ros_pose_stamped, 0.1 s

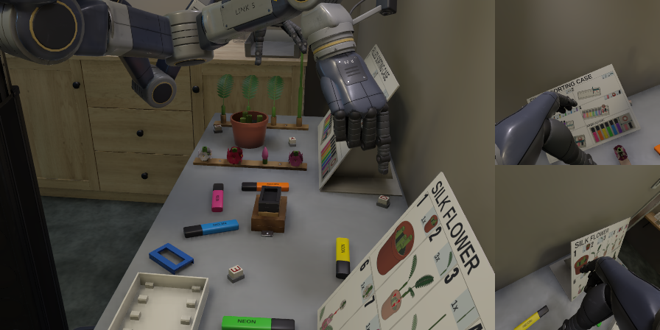R 538 -268 270, 11 19 -98, 26 -95 -15, 72, tips 15 -12 123, 15 105 124, 6 44 78, -10 40 71, -21 38 65. L 506 292 280, 21 -34 -92, -95 14 -27, 96, tips 15 12 123, 21 -106 124, 4 -106 125, -13 -107 122, -28 -104 102. Base. Camera 304 -912 558, 9 90 -43, 100 -10 0
right_pose: {position: {x: 0.5375, y: -0.2680, z: 0.2702}, orientation: {x: -0.986, y: -0.124, z: -0.068, w: 0.087}}
right_gripper: {position: 0.0718}
right_thumb: {thumb_x: 0.0151, thumb_y: -0.0122, thumb_z: 0.1230}
right_index: {index_x: 0.0151, index_y: 0.1053, index_z: 0.1237}
right_middle: {middle_x: 0.0059, middle_y: 0.0439, middle_z: 0.0781}
right_ring: {ring_x: -0.0102, ring_y: 0.0399, ring_z: 0.0706}
right_little: {little_x: -0.0215, little_y: 0.0385, little_z: 0.0647}
left_pose: {position: {x: 0.5063, y: 0.2922, z: 0.2796}, orientation: {x: 0.624, y: -0.754, z: 0.204, w: 0.027}}
left_gripper: {position: 0.0960}
left_thumb: {thumb_x: 0.0150, thumb_y: 0.0120, thumb_z: 0.1231}
left_index: {index_x: 0.0211, index_y: -0.1056, index_z: 0.1242}
left_middle: {middle_x: 0.0040, middle_y: -0.1062, middle_z: 0.1253}
left_ring: {ring_x: -0.0126, ring_y: -0.1069, ring_z: 0.1215}
left_little: {little_x: -0.0282, little_y: -0.1044, little_z: 0.1022}
base: {forward: 0.0000, left: 0.0000, turn_left: 0.000}

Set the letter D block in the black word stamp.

right_pose: {position: {x: 0.5375, y: -0.2681, z: 0.2702}, orientation: {x: -0.986, y: -0.124, z: -0.069, w: 0.087}}
right_gripper: {position: 0.0705}
right_thumb: {thumb_x: 0.0149, thumb_y: -0.0120, thumb_z: 0.1231}
right_index: {index_x: 0.0151, index_y: 0.1033, index_z: 0.1247}
right_middle: {middle_x: 0.0060, middle_y: 0.0437, middle_z: 0.0745}
right_ring: {ring_x: -0.0102, ring_y: 0.0399, ring_z: 0.0666}
right_little: {little_x: -0.0215, little_y: 0.0395, little_z: 0.0597}
left_pose: {position: {x: 0.5064, y: 0.2922, z: 0.2796}, orientation: {x: 0.624, y: -0.754, z: 0.204, w: 0.026}}
